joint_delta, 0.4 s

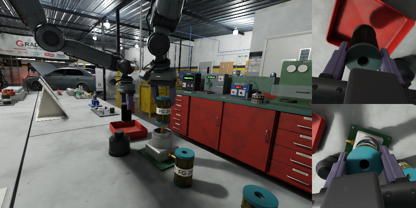R joints 70 10 -108 73 -46 -24 120, 532 10 227, 30 15 -94, 46 -89 0, 58. L joints 22 13 0 59 -56 -75 57, 512 309 152, 0 0 -100, 13 -99 0, 57. Torso joints 765. Base. Camera 164 -444 323, 58 80 -18, 81 -58 3

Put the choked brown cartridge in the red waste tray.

R491495496486511501490490 L508511456458556546477490 B500500500
